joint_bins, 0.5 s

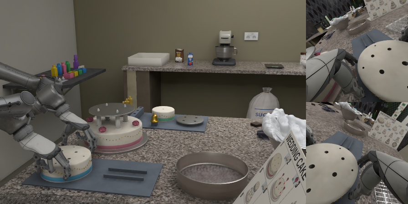R joints 61 68 -68 119 -136 73 -82, 573 -230 46, 5 17 -98, 93 -38 -2, 89, tips 10 -2 134, 25 104 136, 7 104 135, -11 44 71. L joints 59 29 -70 110 29 -80 87, 620 -47 45, -3 -17 -99, -99 11 1, 89, tips 10 2 134, 26 -104 135, 7 -103 135, -11 -44 71. Torso joints 729. Base. Camera 874 -1222 547, 3 96 -26, 100 -4 -1

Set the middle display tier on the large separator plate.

130 121 128 126 127 133 130 219 128 128 128 128 128 128 128 128 128 128 128 128 132 124 124 126 128 127 133 218 128 128 128 128 128 128 128 128 128 128 128 128 128 128 128 128
